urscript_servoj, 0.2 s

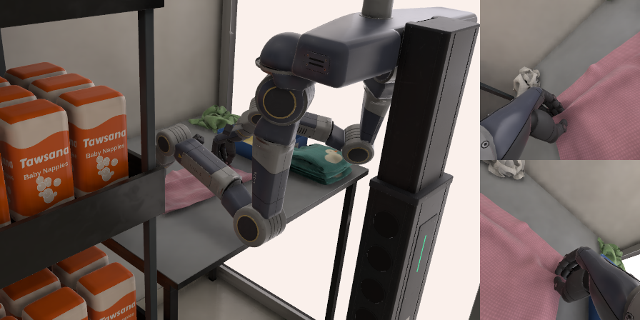R joints 22 24 -62 92 -3 -74 41, 502 -48 815, 1 0 -100, 100 4 1, 5, tips 17 43 119, 21 61 123, 4 65 124, -13 66 122, -28 67 109. L joints 28 9 -24 98 7 -69 -5, 502 225 814, 2 0 -100, -100 4 -2, 11, tips 16 -38 122, 21 -62 124, 4 -66 124, -12 -65 122, -28 -67 109. Torso joints 594. Base. Camera -556 1014 1560, 61 -66 -44, -71 -70 6
servoj([0.3800, 0.4160, -1.0790, 1.6074, -0.0578, -1.2932, 0.7223]) # right
rq_move(241) # right
set_thumb([0.017, 0.043, 0.119]) # right
set_index([0.021, 0.061, 0.123]) # right
set_middle([0.004, 0.065, 0.124]) # right
set_ring([-0.013, 0.066, 0.122]) # right
set_little([-0.028, 0.067, 0.109]) # right
servoj([0.4813, 0.1559, -0.4127, 1.7177, 0.1258, -1.1978, -0.0957]) # left
rq_move(225) # left
set_thumb([0.016, -0.038, 0.122]) # left
set_index([0.021, -0.062, 0.124]) # left
set_middle([0.004, -0.066, 0.124]) # left
set_ring([-0.012, -0.065, 0.122]) # left
set_little([-0.028, -0.067, 0.109]) # left
set_torso([0.594])
set_base([0.000, 0.000, 0.0000])

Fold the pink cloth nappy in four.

rq_move(222) # right
set_thumb([0.016, 0.035, 0.122]) # right
set_index([0.021, 0.063, 0.124]) # right
set_middle([0.004, 0.064, 0.124]) # right
set_ring([-0.013, 0.062, 0.122]) # right
set_little([-0.028, 0.064, 0.109]) # right
servoj([0.4797, 0.1586, -0.4134, 1.7180, 0.1254, -1.1995, -0.0927]) # left
rq_move(210) # left
set_thumb([0.015, -0.032, 0.124]) # left
set_index([0.021, -0.064, 0.125]) # left
set_middle([0.004, -0.067, 0.125]) # left
set_ring([-0.012, -0.065, 0.121]) # left
set_little([-0.028, -0.067, 0.108]) # left
set_base([0.000, 0.000, -0.0002])
